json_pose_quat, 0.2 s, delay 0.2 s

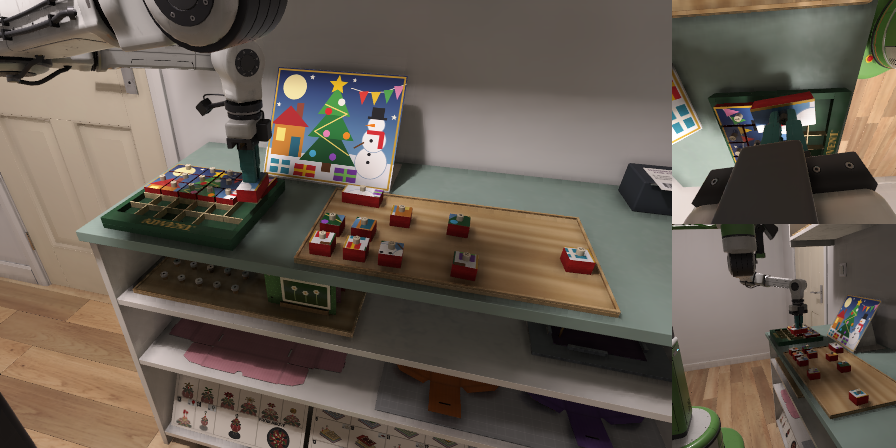R 619 142 104, 0 0 -100, -99 -14 0, 12. Base. Camera -86 -238 467, 82 23 -52, 27 -96 0
{"arm": {"position": [0.619, 0.142, 0.104], "rotation": [0.000, -0.755, 0.655, 0.001], "gripper": 0.012}, "base": [0.000, 0.000, 0.000]}

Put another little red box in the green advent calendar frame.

{"arm": {"position": [0.614, 0.166, 0.098], "rotation": [-0.001, -0.710, 0.704, 0.000], "gripper": 0.000}}
